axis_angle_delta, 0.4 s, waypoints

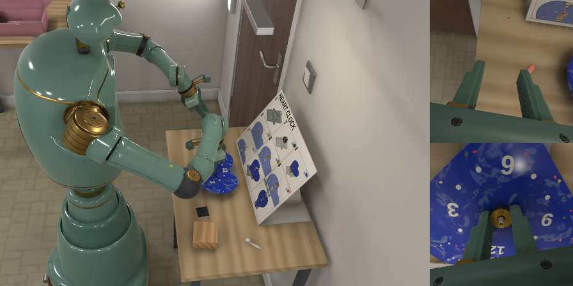R 449 -72 54, 0 0 -100, -29 96 0, 22. L 464 166 120, 54 -6 -84, -12 -99 0, 40. Base. Camera 185 -1157 1252, 17 70 -69, 98 -17 7

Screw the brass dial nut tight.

right position: 0.1 -0.1 0.0; rotation: -0.04 -0.04 -1.00 8.5; gripper: 1.7
left position: 0.0 0.0 0.0; rotation: 0.03 0.03 1.00 0.4
base: 0.0 0.0 0.0
